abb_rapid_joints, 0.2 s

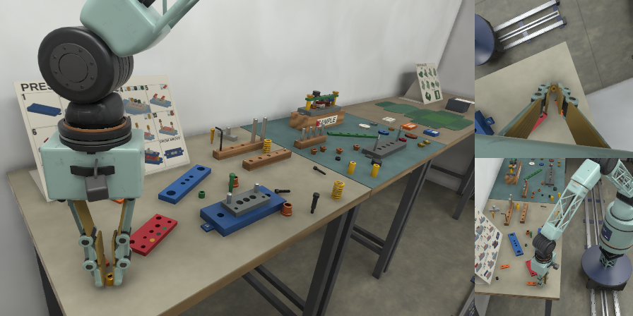R joints -23 44 93 0 43 -101, 803 328 883, 0 0 -100, 83 56 0, 15. Torso joints 73. Base. Camera 491 623 1292, 31 -85 -42, -92 -38 10
MoveAbsJ [-23.0,44.2,92.8,0.2,42.8,-101.1], vmax, fine, tool0;
g_MoveTo 14.8;
Set_torso [72.5];
Set_base [0.0,0.0,0.0];

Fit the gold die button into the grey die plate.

MoveAbsJ [-22.9,43.9,92.8,0.2,43.2,-101.1], vmax, fine, tool0;
g_MoveTo 7.7;
Set_base [-0.1,-0.1,0.0];
